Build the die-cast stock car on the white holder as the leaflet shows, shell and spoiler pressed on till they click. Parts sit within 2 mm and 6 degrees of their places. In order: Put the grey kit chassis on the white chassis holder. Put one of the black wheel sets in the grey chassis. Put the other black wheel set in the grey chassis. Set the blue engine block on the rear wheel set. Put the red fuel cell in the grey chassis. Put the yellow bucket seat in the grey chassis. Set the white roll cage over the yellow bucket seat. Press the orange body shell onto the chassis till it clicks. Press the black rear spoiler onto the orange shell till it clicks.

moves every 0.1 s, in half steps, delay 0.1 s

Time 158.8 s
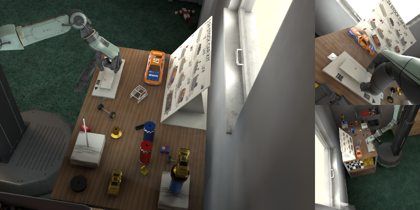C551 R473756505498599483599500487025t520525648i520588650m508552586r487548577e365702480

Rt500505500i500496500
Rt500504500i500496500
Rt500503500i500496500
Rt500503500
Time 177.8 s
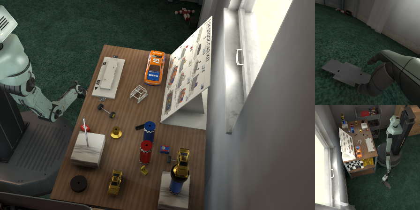C551 R431951621493597525595499530115t524514649i528620651m506683622r487541577e386860518

hold
Ri500499500
hold
Ri499497500
Ri500496501
Ri500496501
Rt500497500i499499500m500491509
Rt498490501i496504499m499448528r500501500
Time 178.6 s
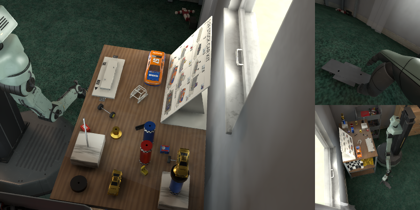C551 R431951621493597525595499530115t524514649i528615652m506683622r487541577e386860518

Rt497480500i494508498m500392511r499504502
Rt496478498i493509497m502385466r499505502
Rm503424441r499505502
Rt499492498m502474454r500504502
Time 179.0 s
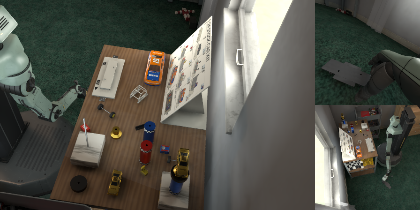C551 R431951621493597525595499530082t520493649i521623649m506564621r487546578e386860518

Rr500502501
Rm500499495
hold
R500502500t500501501i500498501
R500506500500498500500t500505501i500494501
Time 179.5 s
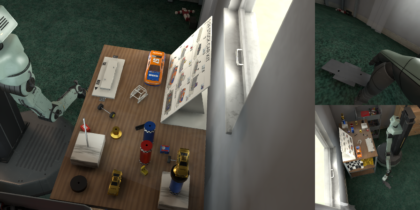C551 R431951621493597525595499530082t520487648i520623649m508553590r487548580e386860518

R500510500t500508501i500491501
R500512500500498500500t500511501i500490500
R500512500500498500500t500510501i500490500
R502512501500498500500i500490500
